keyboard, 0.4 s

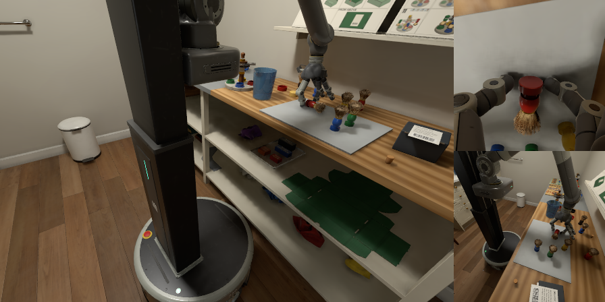R 409 341 980, 4 100 -8, 91 0 42, 43, tips 0 -34 176, 30 124 158, 0 32 178, -30 123 158. Base. Camera 1226, 2 55 84, 100 -3 0

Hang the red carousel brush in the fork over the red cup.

> d2 e1 x10 thumb 0 5 0 middle 0 -5 0
